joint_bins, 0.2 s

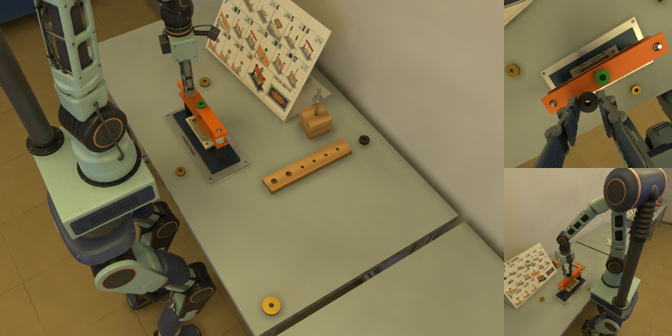R joints -16 1 11 136 -1 44 -138, 303 134 199, 0 -2 -100, -25 -97 1, 28. Torso joints 377. Base. Camera -43 -794 1168, 29 51 -81, 86 -51 -1

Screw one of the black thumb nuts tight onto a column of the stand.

115 137 140 117 124 130 145 37 128 128 128 128
